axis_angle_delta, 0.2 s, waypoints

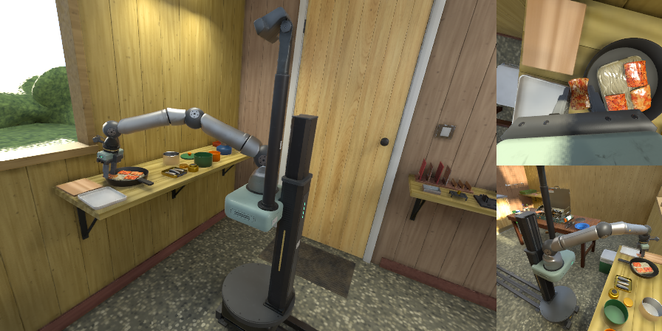R 654 408 71, 20 6 -98, 32 -95 0, 33. Base. Camera -442 989 523, 48 -82 -32, -85 -52 7

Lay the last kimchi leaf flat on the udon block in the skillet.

position: 1.9 -4.0 -0.1; rotation: 0.00 0.00 1.00 8.5; gripper: 3.2
